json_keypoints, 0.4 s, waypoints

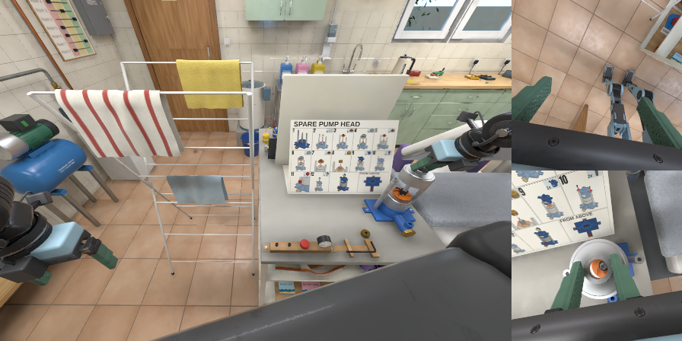R 372 -614 223, 46 -11 -88, -25 -97 0, 34. L 321 295 180, 0 0 -100, 0 -100 0, 110. Base. Head -14 41. Camera 102 -21 565, 73 -19 -66, -25 -97 0
{"right": {"points": [317.3, -600.6, 328.9, 378.7, -587.9, 223.0, 365.0, -640.6, 222.8]}, "left": {"points": [320.8, 295.5, 300.1, 320.7, 230.5, 180.1, 320.7, 360.5, 180.1]}, "base": [0.0, 0.0, 0.000], "head": [-0.249, 0.719]}

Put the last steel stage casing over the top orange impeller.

{"right": {"points": [316.2, -604.2, 299.4, 376.5, -596.7, 193.6, 365.2, -639.7, 193.5]}, "left": {"points": [320.8, 295.6, 300.2, 320.7, 230.6, 180.2, 320.7, 360.6, 180.3]}, "base": [-0.1, -0.2, 0.000]}
